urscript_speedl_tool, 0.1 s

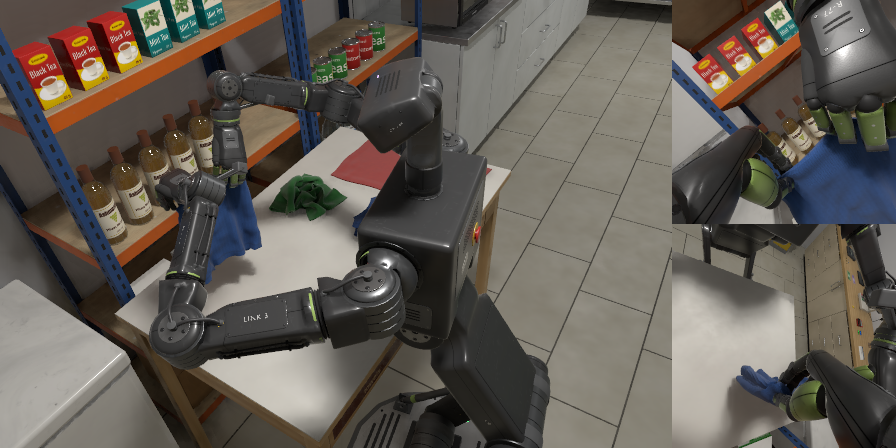R -319 708 1058, -31 91 28, 24 36 -90, 3, tips 18 43 124, 22 61 125, 5 61 124, -13 56 121, -28 57 110. L -423 706 965, -29 89 34, 62 45 -64, 1, tips 12 -33 124, 22 -48 125, 8 -50 127, -12 -48 122, -28 -48 109. Base. Camera 1872, -6 64 77, 100 10 0

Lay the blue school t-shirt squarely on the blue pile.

speedl(in_tool([-0.013, -0.063, 0.030, -0.01, -0.19, -0.22]), a=5) # right
rq_move(254) # right
set_thumb([0.000, 0.000, 0.000]) # right
set_index([0.000, 0.000, 0.000]) # right
set_middle([0.000, 0.000, 0.000]) # right
set_ring([0.000, 0.000, 0.000]) # right
set_little([0.000, 0.000, 0.000]) # right
speedl(in_tool([0.018, -0.015, 0.009, 0.11, -0.16, -0.29]), a=5) # left
rq_move(255) # left
set_thumb([0.000, 0.000, 0.000]) # left
set_index([0.000, 0.000, 0.000]) # left
set_middle([0.000, 0.000, 0.000]) # left
set_ring([0.000, 0.000, 0.000]) # left
set_little([0.000, 0.000, 0.000]) # left
set_base([0.000, 0.000, 0.00])
